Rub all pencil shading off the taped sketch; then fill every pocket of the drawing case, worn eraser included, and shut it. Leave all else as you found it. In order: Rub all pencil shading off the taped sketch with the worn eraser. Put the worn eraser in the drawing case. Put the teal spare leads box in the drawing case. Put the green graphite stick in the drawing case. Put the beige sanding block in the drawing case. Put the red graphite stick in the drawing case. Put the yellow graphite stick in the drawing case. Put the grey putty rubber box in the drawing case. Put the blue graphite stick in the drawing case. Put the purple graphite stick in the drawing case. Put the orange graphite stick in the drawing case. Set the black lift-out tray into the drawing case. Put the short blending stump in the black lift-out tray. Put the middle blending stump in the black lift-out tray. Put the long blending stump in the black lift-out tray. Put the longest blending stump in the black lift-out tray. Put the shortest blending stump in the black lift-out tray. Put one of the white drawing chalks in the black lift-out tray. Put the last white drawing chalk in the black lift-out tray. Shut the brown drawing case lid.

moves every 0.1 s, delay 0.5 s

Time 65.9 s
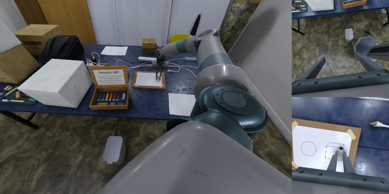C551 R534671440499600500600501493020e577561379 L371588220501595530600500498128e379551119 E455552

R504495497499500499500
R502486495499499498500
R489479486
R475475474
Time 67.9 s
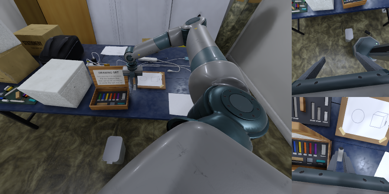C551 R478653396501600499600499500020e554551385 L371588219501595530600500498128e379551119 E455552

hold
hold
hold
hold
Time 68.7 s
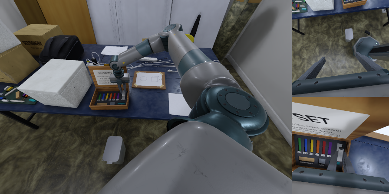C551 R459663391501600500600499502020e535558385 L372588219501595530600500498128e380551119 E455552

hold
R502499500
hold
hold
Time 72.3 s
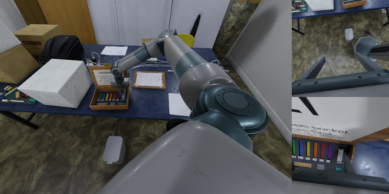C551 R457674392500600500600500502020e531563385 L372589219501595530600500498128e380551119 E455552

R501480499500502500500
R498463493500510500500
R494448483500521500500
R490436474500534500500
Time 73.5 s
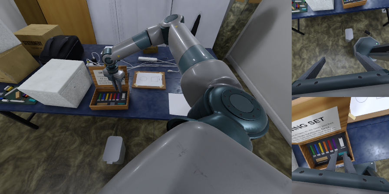C551 R453644381499600500588501453024e533547385 L372589219501595530600500498128e380551119 E455552

R497460477500521500500
R499478487
R500490495
R501497499499501500500
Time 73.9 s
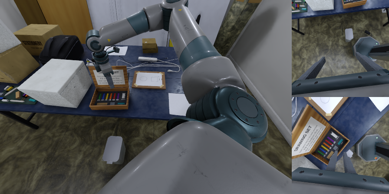C551 R449618367500600501544501410024e531532383 L372588219501595530600500498128e380551119 E455552

hold
hold
hold
B499505497
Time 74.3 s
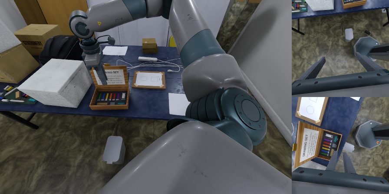C551 R447602358500600501515501401024e528521381 L372588219501595530600500498128e380551119 E455552

B498516490
B496528483
B494539476
B493549471
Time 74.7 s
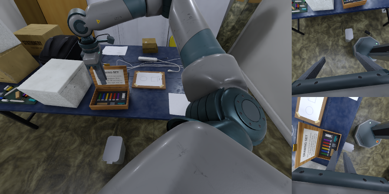C551 R447601358500600500514500401024e528521380 L372588219501595530600500498128e380551119 E455552

B493557466
B493561463
R500500500 B492564461
B492565461
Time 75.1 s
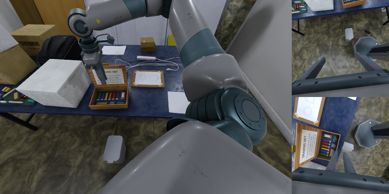C552 R447602357500600499514499401024e527521379 L371588219500596530600500498128e379551118 E455552

B492564462
B493560464
B493554467
B494546471
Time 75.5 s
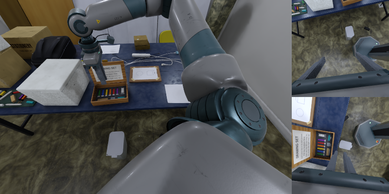C551 R447601358500600500514500401024e528521381 L371588219501595530600500498128e379551119 E455552

B495536477
B496526484
B498514491
B500506497
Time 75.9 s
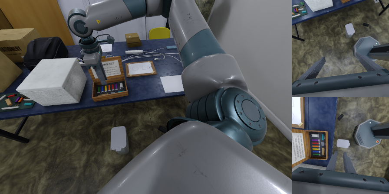C551 R447601358500600500514500401024e529521381 L372588220501595530600500498128e380551120 E455552

B505504500
B510510500
B516517499
B521524499
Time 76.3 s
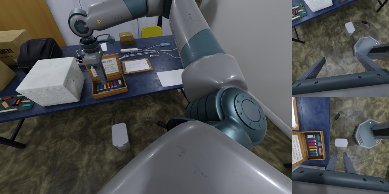C551 R448601359500600500514500401024e530522381 L372588220501595530600500498128e380551120 E455552

B527529499
B531533499
B535537499
B539541498
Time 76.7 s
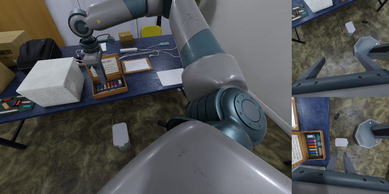C551 R447601358499600500514500401024e527521380 L371588220500595530600500498128e378551119 E455552

B542545498
B544548498
B546550498
B548551498
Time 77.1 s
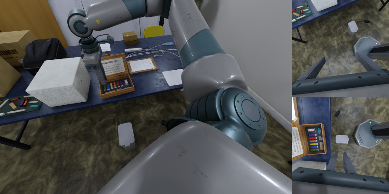C551 R447601358500600500514500401024e528521381 L371588220501595530600500498128e379551120 E455552

B549551498
B549551498
B548551498
B547550498
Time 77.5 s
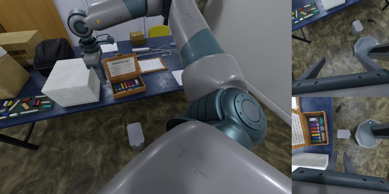C551 R447602358500600500514500401024e528521380 L371588219501595530600500498128e379551119 E455552

B545548498
B542545498
B539541498
B535537498
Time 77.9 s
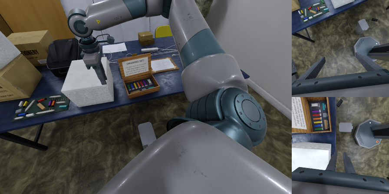C551 R447602358500600500514500401024e528521381 L372588219501595530600500498128e380551119 E455552

B531533499
B526528499
B521522499
B516517499
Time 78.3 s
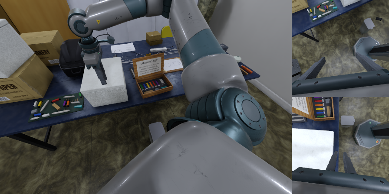C551 R447602358500600500514500401024e529521381 L372588219501595530600500498128e380551119 E455552

B510511500
B505505500
B505500501
B511498502
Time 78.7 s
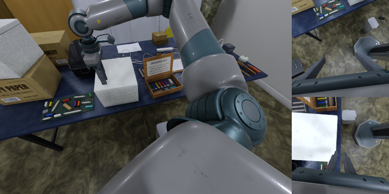C551 R448602358500600500514500401024e530521380 L372588219501595530600500498128e381551119 E455552

B521496504
B532494506
B541493509
B548492510
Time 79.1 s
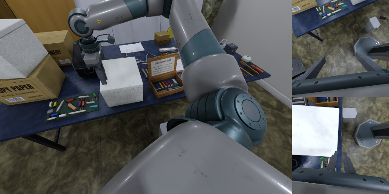C551 R448602358500600500514500401024e530521381 L372588219501595530600500498128e381551119 E455552

B553491511
B555491511
B556491512
B556491511
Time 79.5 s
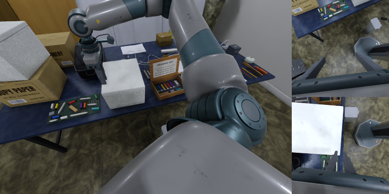C551 R446601359500600500514500401024e527522382 L371588220501595530600500498128e378551121 E455552

B554491511
B550491510
B544492509
B536494508
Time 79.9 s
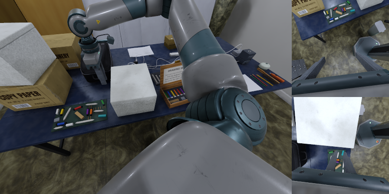C551 R447602358500600500514500401024e528521380 L371588220501595530600500498128e380551119 E455552

B528495506
B518497504
B508499502
hold
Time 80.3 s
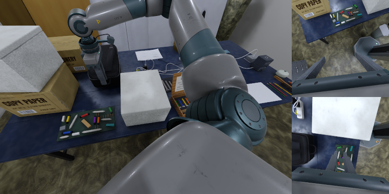C551 R447602358500600500514500401024e529521380 L372588219501595530600500498128e380551119 E455552

hold
hold
hold
hold
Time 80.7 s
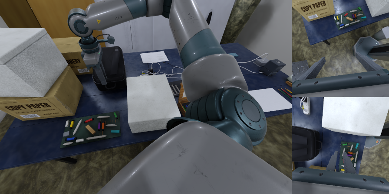C551 R448602357500600500514500401024e529521380 L372588219501595530600500498128e381551118 E455552

hold
hold
hold
R503514489500501500500
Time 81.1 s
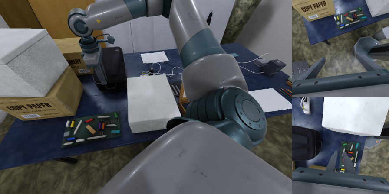C551 R447601358500600500514500401024e528521381 L372588219501595530600500498128e380551120 E455552

R503530478500502500500
R505549464500503500500
R506558456500504500500
R510563450500504500500e472527501
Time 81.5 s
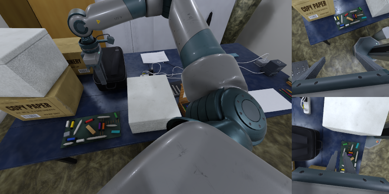C551 R447602358500600500514500401024e528521380 L372588219501595530600500498128e380551119 E455552

R512564449500505500500
R513565450500505501500
R514565451500505501500
R513564454499504501500e467548494
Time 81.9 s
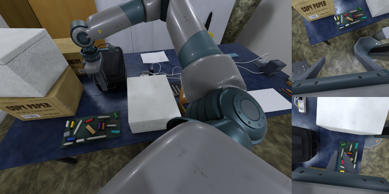C551 R447610352500600500512500401024e525525381 L371588219501595530600500498128e380551119 E455552

R511560457499504500500e466548492
R508550466e473542491
R506538475500502501500e480535491
R503522486e489519495
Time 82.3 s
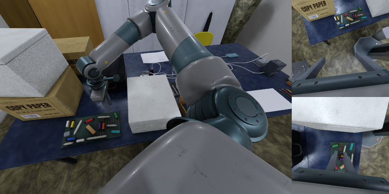C551 R451634334501600501506501400024e514536381 L372588219501595530600500498128e380551119 E455552

R502509494500501501500e496509498
hold
hold
hold
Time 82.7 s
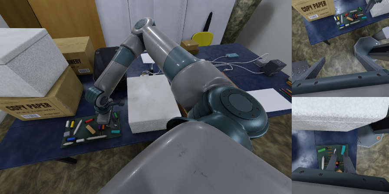C551 R454655319501600500501500400024e502553378 L372588219501595530600500498128e380551119 E455552

hold
hold
R500509501
R498519503
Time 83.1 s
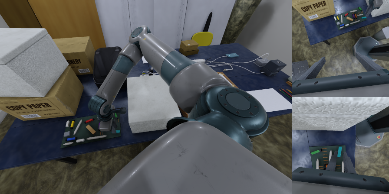C551 R455661315500600500500500400024e500558377 L372588219501595530600500498128e380551119 E455552

R498524503
R499522502500500500500
R500518500
R501515500
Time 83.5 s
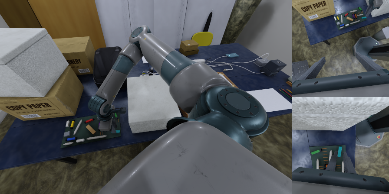C551 R455661315500600500500500400024e500558377 L372588219501595530600500498128e380551119 E455552

R501510500
hold
hold
hold
